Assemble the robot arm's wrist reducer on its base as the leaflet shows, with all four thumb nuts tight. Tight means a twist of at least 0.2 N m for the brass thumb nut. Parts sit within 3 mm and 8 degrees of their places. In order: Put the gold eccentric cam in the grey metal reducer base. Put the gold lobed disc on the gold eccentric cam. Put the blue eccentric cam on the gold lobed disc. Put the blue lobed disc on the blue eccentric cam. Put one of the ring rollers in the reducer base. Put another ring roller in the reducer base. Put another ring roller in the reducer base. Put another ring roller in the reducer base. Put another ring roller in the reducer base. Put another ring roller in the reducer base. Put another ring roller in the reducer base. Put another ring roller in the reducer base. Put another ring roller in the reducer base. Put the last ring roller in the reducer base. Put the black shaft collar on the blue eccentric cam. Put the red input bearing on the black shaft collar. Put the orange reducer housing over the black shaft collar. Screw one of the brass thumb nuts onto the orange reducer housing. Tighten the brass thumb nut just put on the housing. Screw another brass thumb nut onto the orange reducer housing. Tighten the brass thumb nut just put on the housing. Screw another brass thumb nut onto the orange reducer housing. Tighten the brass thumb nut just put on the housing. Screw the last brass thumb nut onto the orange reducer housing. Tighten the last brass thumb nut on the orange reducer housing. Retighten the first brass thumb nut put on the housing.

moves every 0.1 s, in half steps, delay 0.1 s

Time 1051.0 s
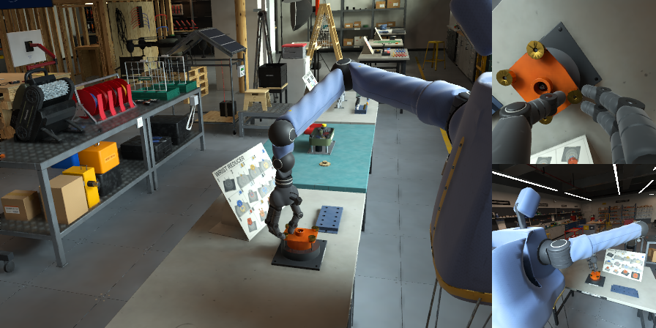C519 R527688607500600500415500447025t500475676i515522677m485523678e594563681

R499500498502428499500i500501501
R499504498500438500500t500502500i500498500m500497500e499496498
R501502497500460500500t500505500i500495500m500494500
R501498497500480500500i500495500
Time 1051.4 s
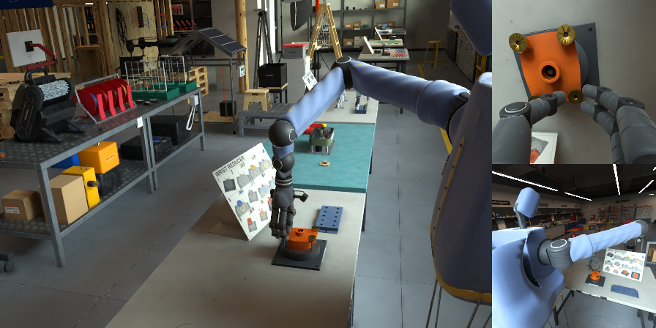C519 R526688607500600500452500412026t500475676i515523678m485523678e593561681

Rt500505500i500499500m500494500
Rt500500501i500501500m500494500
Rt500502499i500497499m500498499
Rt500512495i500488496m500491496
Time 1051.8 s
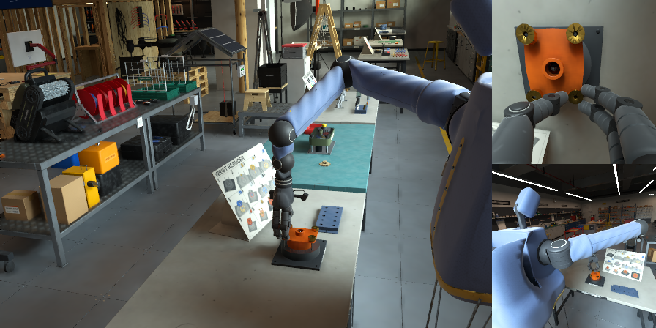C519 R526689607500600500465500406018t500478677i515522679m485517679e593561681

Rt500516493i500485495m500489495
R503498496500514500500i500487496
R503496496500530500500t500516494i500485495m500489496
R503496496500546500500t500519492i500483494m500488495
R504498496500554500500t500521491i500481493m500487495
